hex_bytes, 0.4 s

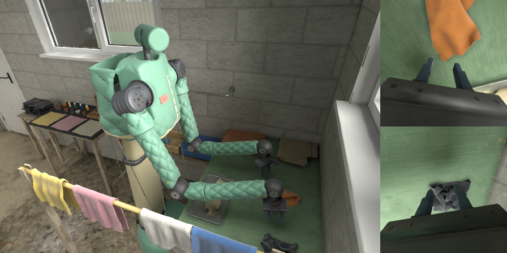R 377 1049 755, 15 99 -8, 95 -17 -25, 46. L 414 1060 1094, 12 99 -1, -86 10 -50, 46. Base. Camera 1974, -3 53 85, 100 6 0

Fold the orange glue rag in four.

93084583183C8137879537A47FC8C678B7AB4FB94E800800800
